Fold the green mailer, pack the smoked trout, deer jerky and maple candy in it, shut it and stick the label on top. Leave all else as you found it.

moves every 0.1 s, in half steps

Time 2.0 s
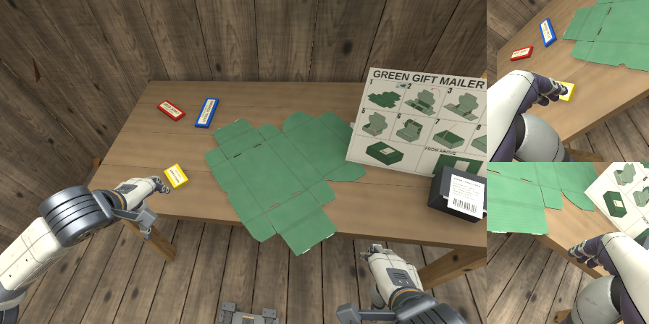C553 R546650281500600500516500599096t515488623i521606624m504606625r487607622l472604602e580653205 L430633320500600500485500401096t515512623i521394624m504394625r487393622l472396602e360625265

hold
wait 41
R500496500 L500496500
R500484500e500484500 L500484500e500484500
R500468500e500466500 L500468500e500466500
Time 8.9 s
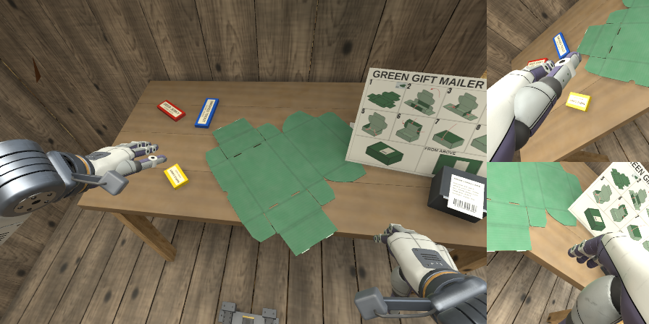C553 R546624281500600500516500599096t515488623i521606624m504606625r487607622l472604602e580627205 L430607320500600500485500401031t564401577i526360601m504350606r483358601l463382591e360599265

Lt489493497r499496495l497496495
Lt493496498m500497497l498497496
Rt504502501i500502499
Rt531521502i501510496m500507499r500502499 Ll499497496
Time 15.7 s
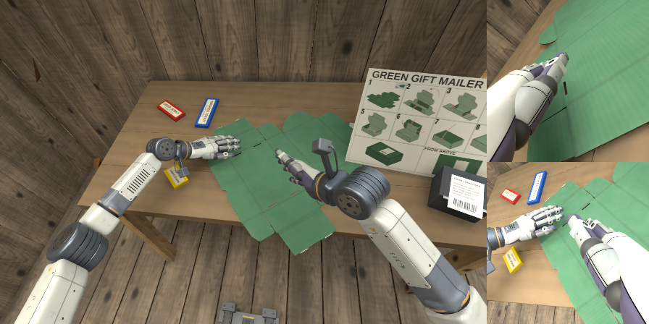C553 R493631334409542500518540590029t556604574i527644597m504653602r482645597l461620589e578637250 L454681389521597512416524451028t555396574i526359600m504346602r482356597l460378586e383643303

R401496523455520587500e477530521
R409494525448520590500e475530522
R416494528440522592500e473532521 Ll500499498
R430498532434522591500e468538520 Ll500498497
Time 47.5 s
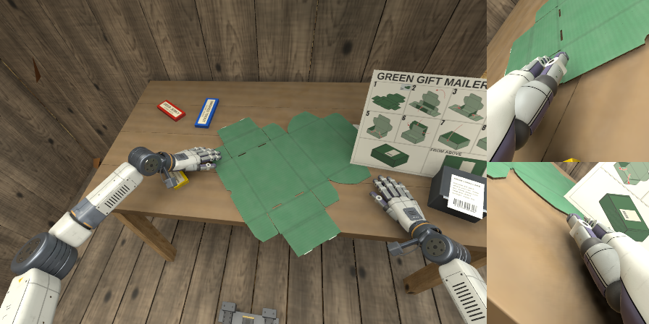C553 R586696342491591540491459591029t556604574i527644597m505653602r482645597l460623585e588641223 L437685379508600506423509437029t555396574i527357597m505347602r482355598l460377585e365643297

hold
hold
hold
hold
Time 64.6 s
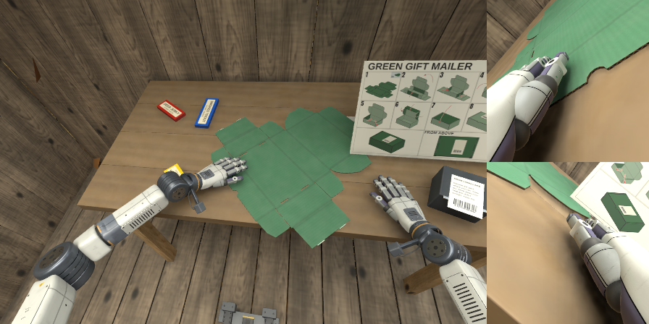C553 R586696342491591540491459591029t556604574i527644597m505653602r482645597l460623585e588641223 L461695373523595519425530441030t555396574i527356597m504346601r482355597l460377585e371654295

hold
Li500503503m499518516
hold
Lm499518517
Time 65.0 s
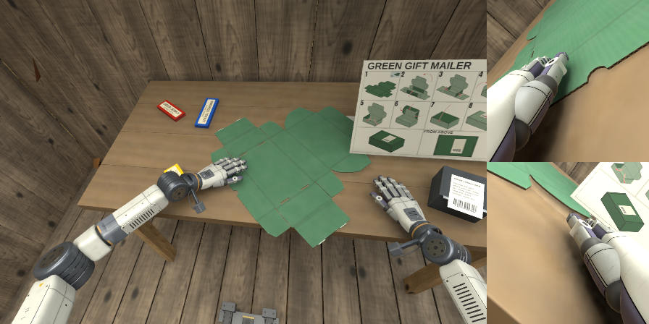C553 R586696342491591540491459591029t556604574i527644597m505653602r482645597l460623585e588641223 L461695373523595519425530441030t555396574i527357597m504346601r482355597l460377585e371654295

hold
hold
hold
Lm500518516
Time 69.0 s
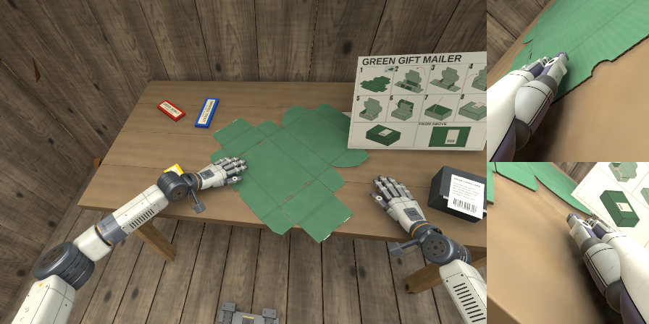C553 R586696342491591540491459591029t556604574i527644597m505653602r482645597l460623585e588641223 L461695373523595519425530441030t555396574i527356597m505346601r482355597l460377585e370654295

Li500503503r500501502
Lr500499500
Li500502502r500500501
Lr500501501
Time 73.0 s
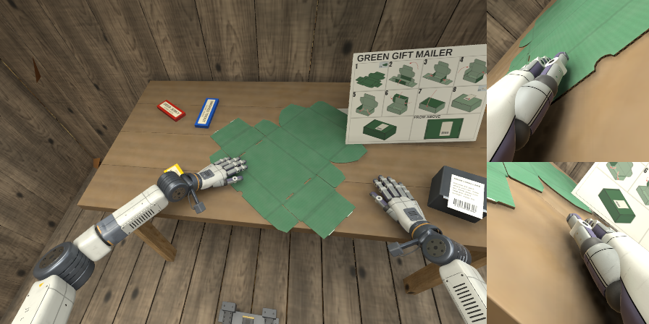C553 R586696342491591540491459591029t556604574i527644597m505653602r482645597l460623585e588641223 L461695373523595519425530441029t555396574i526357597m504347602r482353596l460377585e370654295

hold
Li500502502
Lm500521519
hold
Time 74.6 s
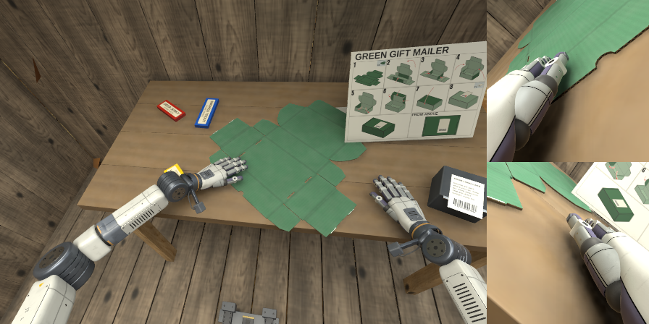C553 R586696342491591540491459591029t556604574i527644597m505653602r482645597l460623585e588641223 L461695373523595519425530441030t555396574i526356596m504346602r482353596l460377585e370654295

hold
hold
hold
hold
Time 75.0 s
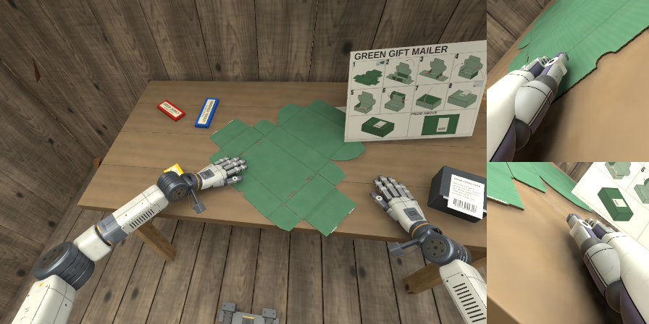C553 R586696342491591540491459591029t556604574i527644597m505653602r482645597l460623585e588641223 L461695373523595519425530441030t555396574i526356596m504347602r482353596l460377585e370654295

hold
Li501501501m500521519
hold
hold
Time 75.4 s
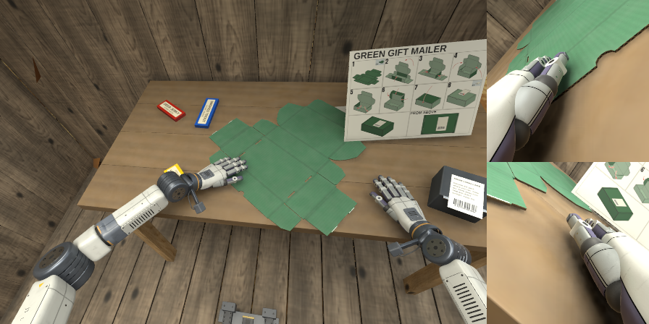C553 R586696342491591540491459591029t556604574i527644597m505653602r482645597l460623585e588641223 L460695373523595519425530441030t555396574i527356596m504346602r482353596l460377585e370654295

Lm500521518
Lm500522519
hold
Lm500521518
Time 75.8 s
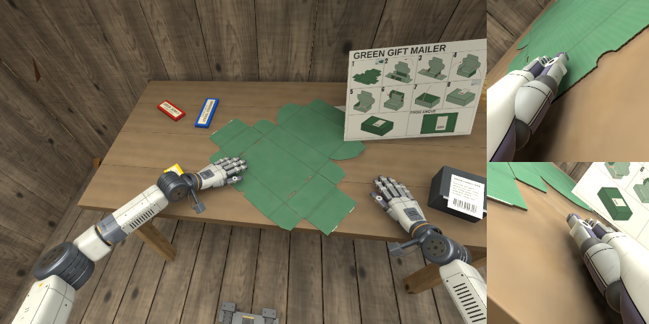C553 R586696342491591540491459591029t556604574i527644597m505653602r482645597l460623585e588641223 L461695373523595519425530441030t555396574i527356596m504346602r482353596l460377585e370654295

Li499501501
hold
hold
hold
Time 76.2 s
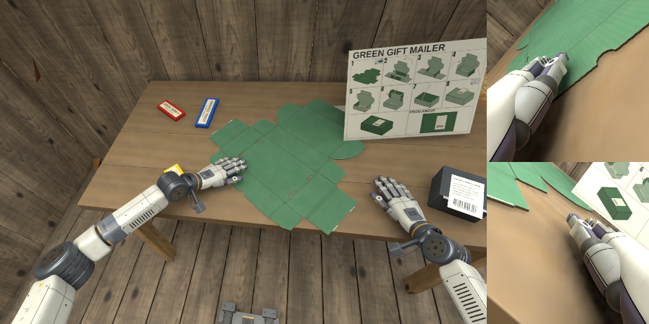C553 R586696342491591540491459591029t556604574i527644597m505653602r482645597l460623585e588641223 L461695373523595519425530441030t555396574i526356596m504346602r482353596l460377585e370654295

Li500501502
hold
Lm500522518
Li500501501
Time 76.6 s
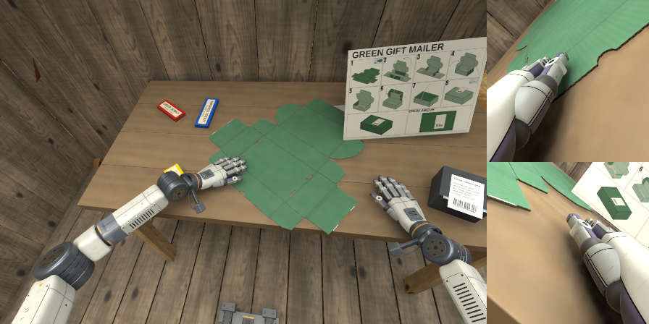C553 R586696342491591540491459591029t556604574i527644597m505653602r482645597l460623585e588641223 L461695373523595519425530441030t555396574i526356597m504346602r482353596l460377585e370654295

Li501500500
hold
Li500501501
Lm499522518
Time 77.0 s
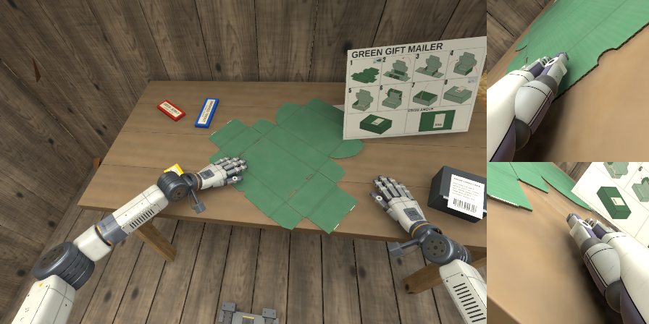C553 R586696342491591540491459591029t556604574i527644597m505653602r482645597l460623585e588641223 L461695373523595519425530441030t555396574i527356596m504347602r482353596l460377585e370654295

hold
Li500501500
hold
Li500501501
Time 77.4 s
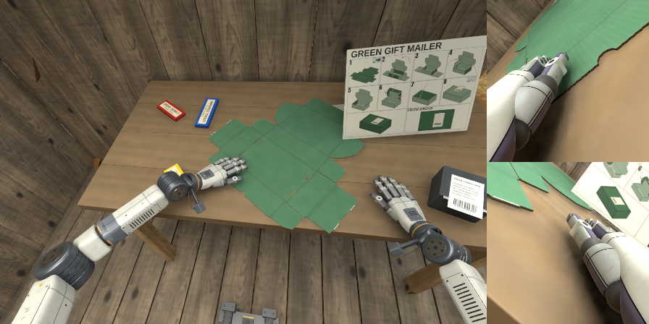C553 R586696342491591540491459591029t556604574i527644597m505653602r482645597l460623585e588641223 L461695373523595519425530441029t555396574i527357596m504347602r482353596l460377585e370654295

Li500502502m500522519
Li500501502
Li500502502
Li500501502
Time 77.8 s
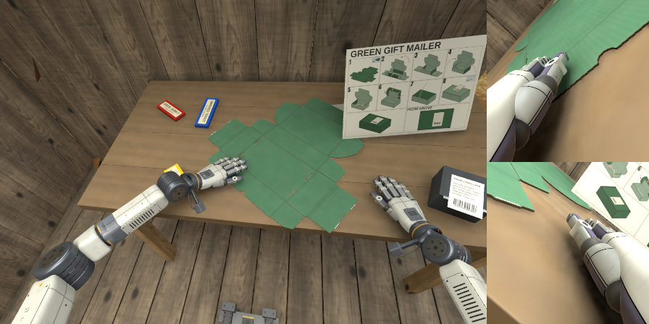C553 R586696342491591540491459591029t556604574i527644597m505653602r482645597l460623585e588641223 L461695373523595519425530441029t555396574i527357597m504347602r482353596l460377585e370654295

Li500501501
hold
Li500501501
hold
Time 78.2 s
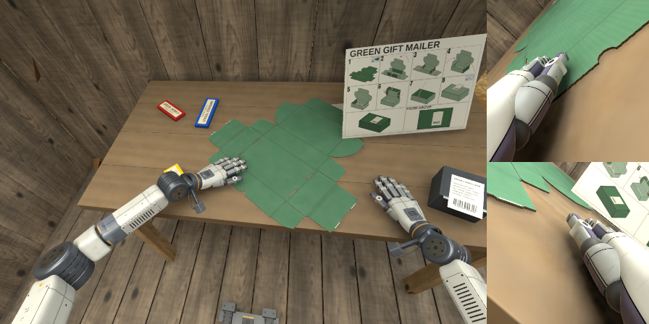C553 R586696342491591540491459591029t556604574i527644597m505653602r482645597l460623585e588641223 L461695373523595519425530441030t555396574i527356596m504346602r482353596l460377585e370654295

hold
hold
hold
hold
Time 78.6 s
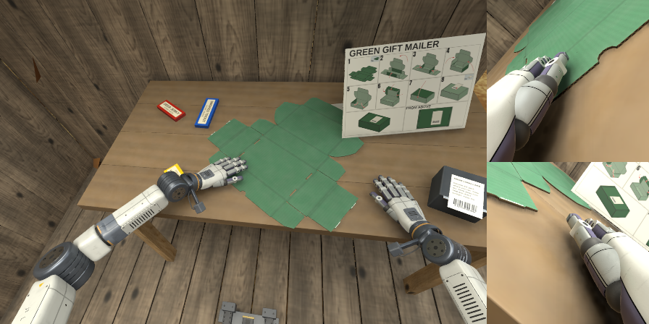C553 R586696342491591540491459591029t556604574i527644597m505653602r482645597l460623585e588641223 L461695373523595519425530441030t555396574i527356596m504346602r482353596l460377585e370654295

hold
hold
hold
Lm501523519
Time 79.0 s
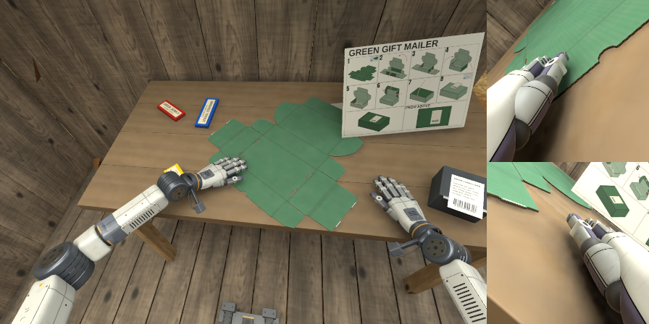C553 R586696342491591540491459591029t556604574i527644597m505653602r482645597l460623585e588641223 L461695373523595519425530441030t555396574i527356596m504346602r482353596l460377585e370654295

hold
hold
hold
hold
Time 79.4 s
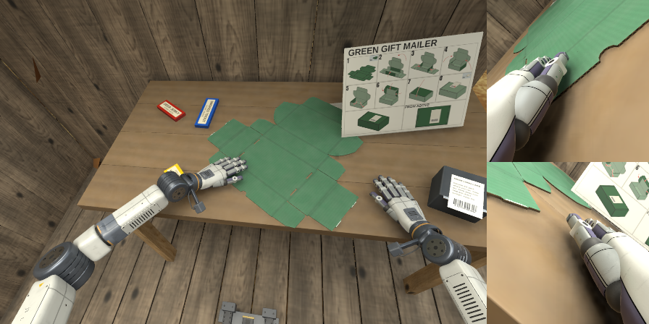C553 R586696342491591540491459591029t556604574i527644597m505653602r482645597l460623585e588641223 L461695373523595519425530441030t555396574i527356596m505347602r482353596l460377585e370654295

hold
hold
hold
Lm500522519
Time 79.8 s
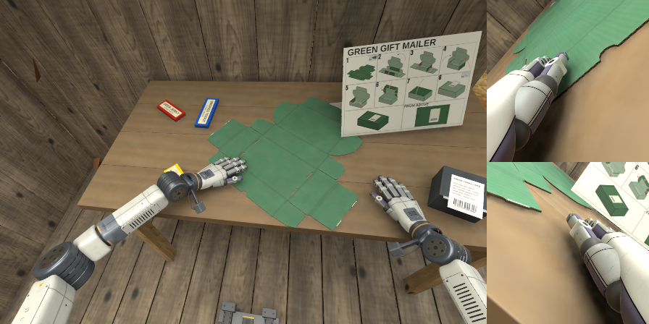C553 R586696342491591540491459591029t556604574i527644597m505653602r482645597l460623585e588641223 L461695373523595519425530441029t555396574i527356597m505347602r482353596l460377585e370654295

hold
hold
hold
hold
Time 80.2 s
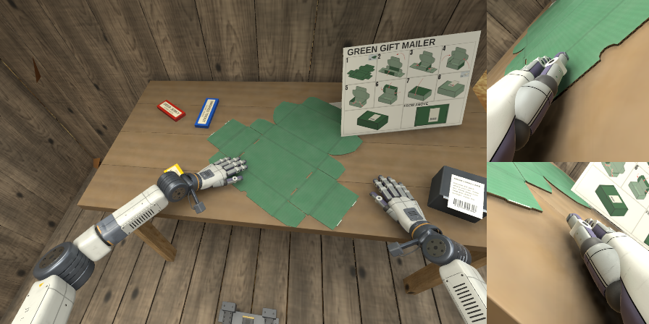C553 R586696342491591540491459591029t556604574i527644597m505653602r482645597l460623585e588641223 L461695373523595519425530441030t555396574i527356596m505346602r482353596l460377585e370654295

Lm499523519
hold
hold
hold
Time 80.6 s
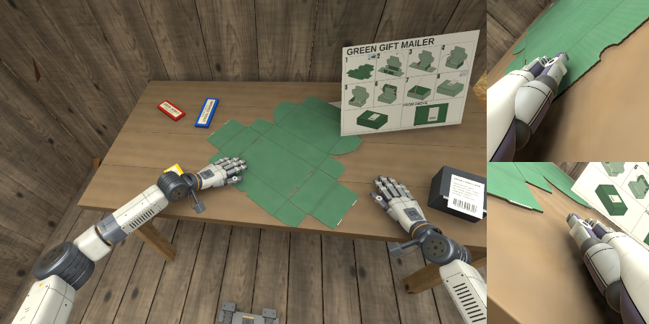C553 R586696342491591540491459591029t556604574i527644597m505653602r482645597l460623585e588641223 L461695373523595519425530441029t555396574i527356597m504347602r482353596l460377585e370654295

hold
hold
hold
hold
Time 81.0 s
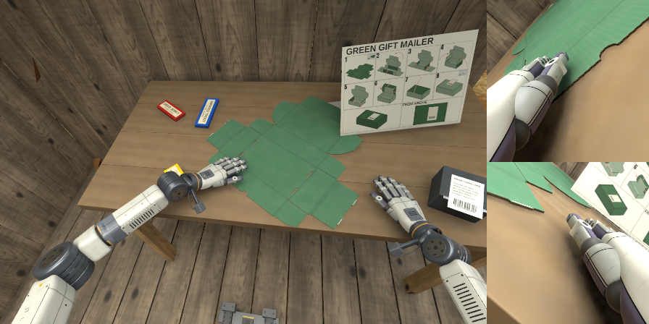C553 R586696342491591540491459591029t556604574i527644597m505653602r482645597l460623585e588641223 L461695373523595519425530441029t555396574i527356597m504347602r482353596l460377585e370654295

hold
hold
hold
hold
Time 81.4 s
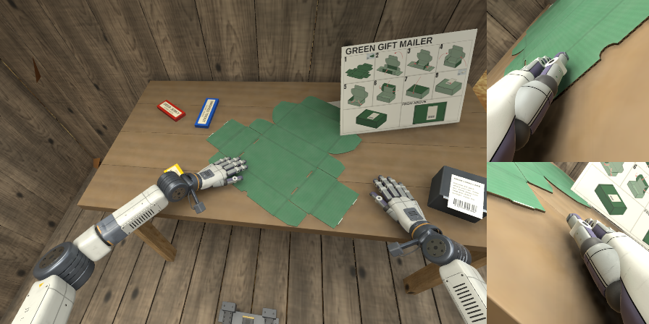C553 R586696342491591540491459591029t556604574i527644597m505653602r482645597l460623585e588641223 L461695373523595519425530441029t555396574i527356597m504347602r482353596l460377585e370654295

Lm500522518
hold
hold
hold
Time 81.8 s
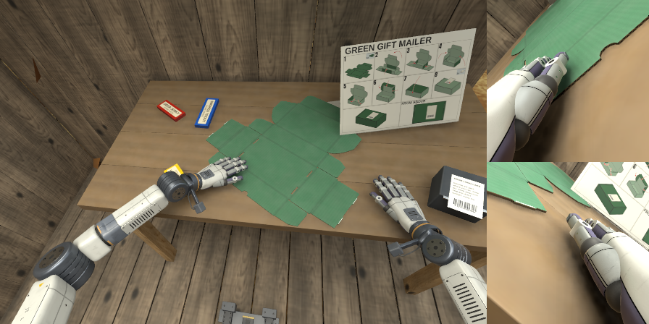C553 R586696342491591540491459591029t556604574i527644597m505653602r482645597l460623585e588641223 L461695373523595519425530441029t555396574i527356597m504347602r482353596l460377585e370654295

hold
Lm501522518
hold
hold
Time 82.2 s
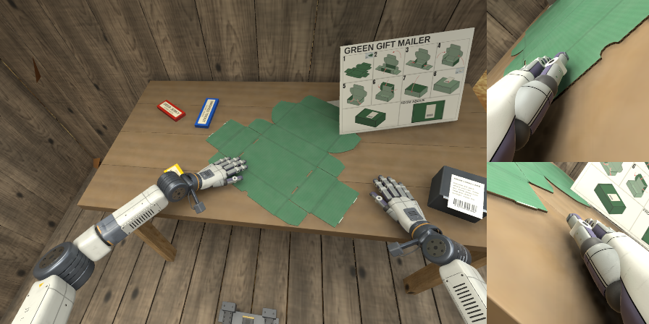C553 R586696342491591540491459591029t556604574i527644597m505653602r482645597l460623585e588641223 L461695373523595519425530441029t555396574i527356597m504347602r482353596l460377585e370654295

hold
hold
hold
Lm500521519
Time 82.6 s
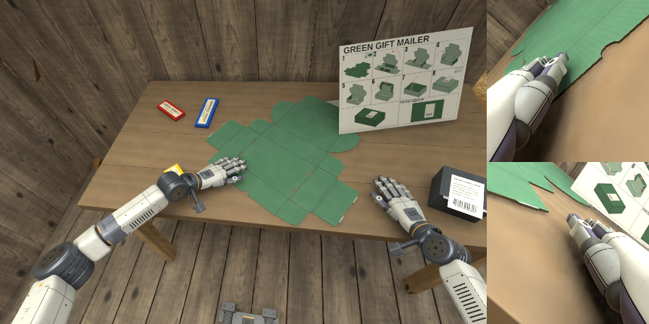C553 R586696342491591540491459591029t556604574i527644597m505653602r482645597l460623585e588641223 L461695373523595519425530441029t555396574i527356597m505347602r482353596l460377585e370654295

hold
hold
Lm500522519
hold
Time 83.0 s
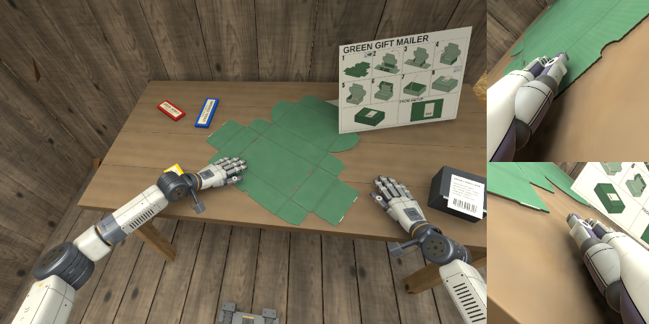C553 R586696342491591540491459591029t556604574i527644597m505653602r482645597l460623585e588641223 L460695373523595519425530441030t555396574i527356596m505346602r482353596l460377585e370654295

hold
Lm500522518
hold
Lm500521517
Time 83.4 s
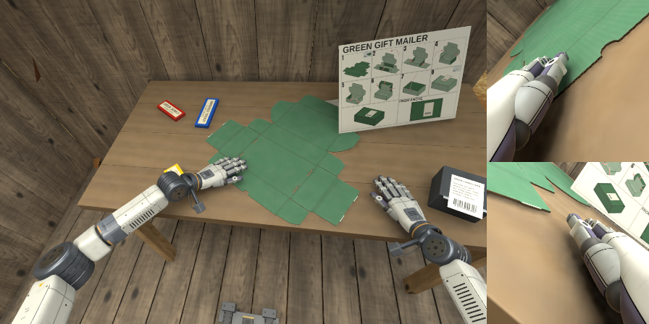C553 R586696342491591540491459591029t556604574i527644597m505653602r482645597l460623585e588641223 L461695373523595519425530441030t555396574i527356596m505347602r482353596l460377585e370654295

Lm500521518
hold
hold
Lm500522518
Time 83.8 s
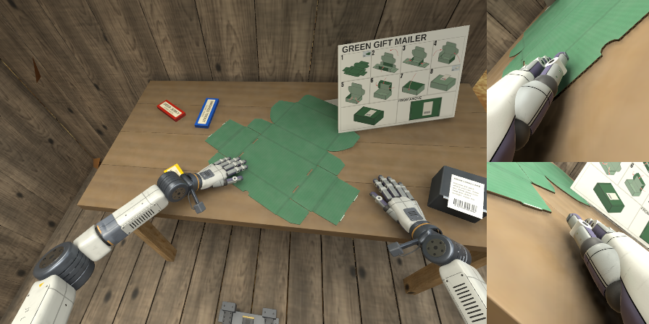C553 R586696342491591540491459591029t556604574i527644597m505653602r482645597l460623585e588641223 L460695373523595519425530441030t555396574i527356596m505346601r482353596l460377585e370654295

hold
hold
hold
Lm500522519
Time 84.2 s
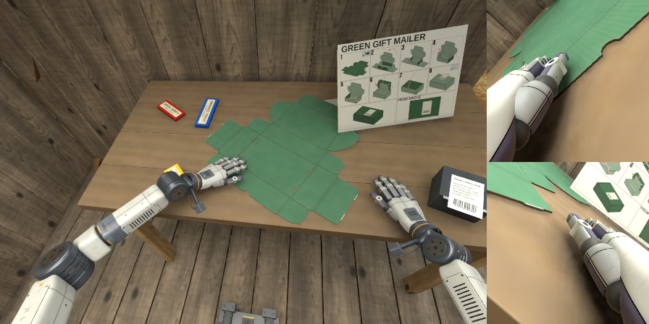C553 R586696342491591540491459591029t556604574i527644597m505653602r482645597l460623585e588641223 L461695373523595519425530441030t555396574i527356596m504347602r482353596l460377585e370654295

hold
hold
hold
hold
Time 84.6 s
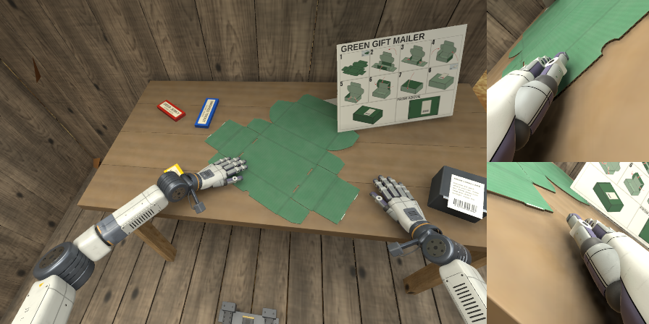C553 R586696342491591540491459591029t556604574i527644597m505653602r482645597l460623585e588641223 L461695373523595519425530441030t555396574i527356596m504346602r482353596l460377585e370654295

hold
hold
hold
hold
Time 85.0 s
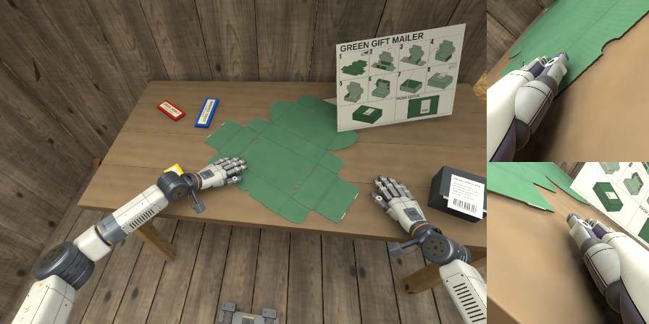C553 R586696342491591540491459591029t556604574i527644597m505653602r482645597l460623585e588641223 L461695373523595519425530441030t555396574i527356596m504346602r482353596l460377585e370654295

hold
hold
hold
hold
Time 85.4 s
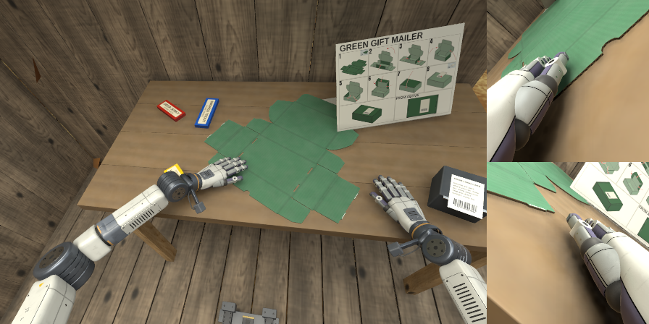C553 R586696342491591540491459591029t556604574i527644597m505653602r482645597l460623585e588641223 L461695373523595519425530441030t555396574i527356596m504346602r482353596l460377585e370654295

hold
R486476496498496499500 L494500499m499523520
R468454487497488498500 L497472498489498510500
R445454475493478496500 L509450496489492510500e511460524
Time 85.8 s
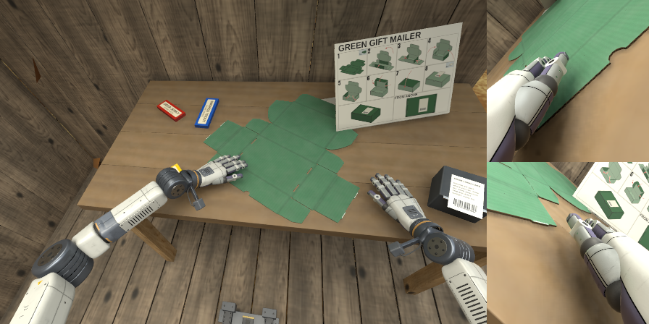C553 R582690340490592538485461591029t556604574i527644597m505653602r482645597l460623585e589638221 L461690372521596517425527440024t555396574i527357597m504357613r482353596l460377585e370652296

R423474464492470495500 L527442495488484511500m500514510
R413484458492468495500 L546442494486476510500i500499499m500506504
R413486458493468496500 L562452492486470510500m501491494
R413486458493466496500 L566458492486468510500m501483486
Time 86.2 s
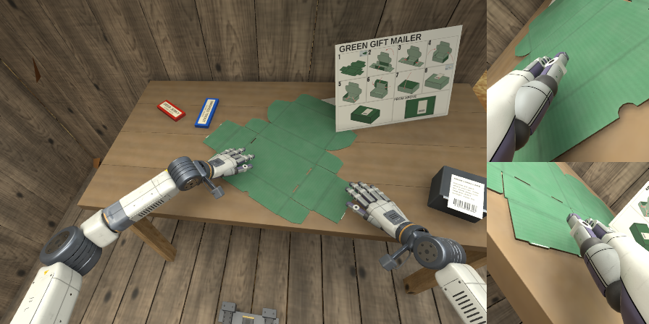C553 R564686331486594530463467587029t556604574i527644597m505653602r482645597l460623585e591634217 L470680371512599511435516425023t555396574i527356596m504361616r482353596l460377585e378645301

R413486458493466496500 L566460492486468510500m500483485
R411486458492466495500 L566460492487468509500m500489489
R418486461492470495500e502490501 L566462492489468510500
R448492474495480497500e500492507 L566462492489466510500
